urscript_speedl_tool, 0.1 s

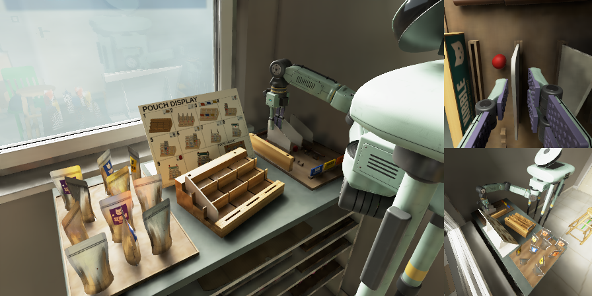R 234 479 1103, 0 100 0, 84 1 54, 22. Base. Camera 585, 0 48 88, 100 0 0

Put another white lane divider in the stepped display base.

speedl(in_tool([0.000, 0.000, 0.000, 0.00, 0.00, 0.00]), a=5)
rq_move(255)
set_base([0.000, 0.000, 0.00])
